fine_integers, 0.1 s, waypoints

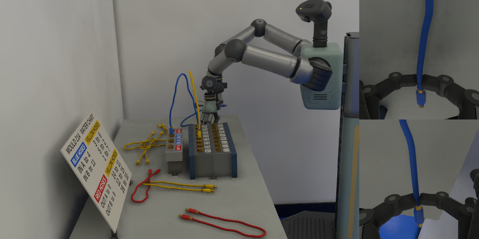R 578 -174 75, 2 0 -100, 53 -85 1, 1, tips 0 -12 128, 23 78 145, 0 7 131, -23 77 146. L 560 66 29, -4 7 -100, -37 -93 -5, 1, tips 0 11 127, 23 -91 138, 0 -8 129, -23 -90 140. Base. Camera 126 2086 726, 27 -92 -30, -96 -27 -5
57829,-17382,7544,30088,8716,249,92,0,-1156,12835,2303,7805,14525,0,705,13070,-2303,7746,14563,56003,6604,2934,-30277,5789,857,112,0,1113,12712,2303,-9124,13841,0,-769,12942,-2303,-8965,13951,0,0,0

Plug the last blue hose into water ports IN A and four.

57459,-16822,14880,30333,7563,709,0,0,-378,12407,2303,7881,14479,0,-637,12225,-2303,7674,14578,56131,6006,13753,-30618,5143,-102,0,0,-10,12062,2303,-8812,14090,0,1121,11691,-2303,-8412,14292,17,21,-1
